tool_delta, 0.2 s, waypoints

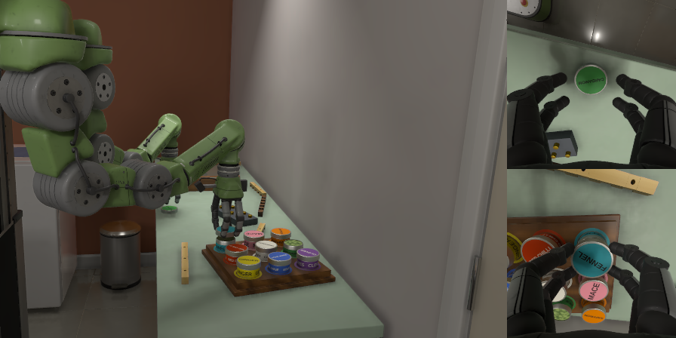R -54 427 1209, 0 100 -1, -38 1 93, 44, tips 19 -29 146, 18 31 146, -18 31 146, -18 -29 146. L -283 460 1616, 0 100 0, -40 0 92, 65, tips 18 40 147, 18 -41 147, -18 -40 146, -18 40 146. Base. Camera 515, 1 21 98, 100 -4 0

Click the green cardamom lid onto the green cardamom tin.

R501500504500500500485t500509498i501487497m501486497r501512497 L499500514500500500491t500495500i500505500m500505500r500495500 B500500500
